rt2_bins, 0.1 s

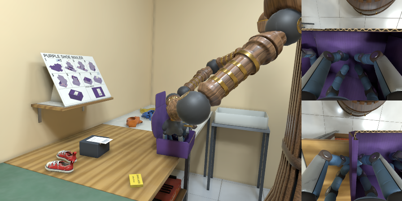R 532 -125 30, 0 10 -100, 66 75 7, 12, tips 0 -19 171, 14 1 169, 2 13 169, -17 -3 171. L 525 18 26, 1 -30 -95, -74 64 -21, 28, tips 0 23 178, 25 0 179, 0 -24 179, -25 0 179. Base. Camera 206 1183 471, 37 -91 -16, -92 -38 3

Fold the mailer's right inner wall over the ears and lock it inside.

0 128 127 128 130 128 128 255 128 128 128 128 128 128 128 128 128 128 128 128 128 128 128 128 128 128 204 128 128 128 128 128 128 128 128 128 128 128 128 128 128 128
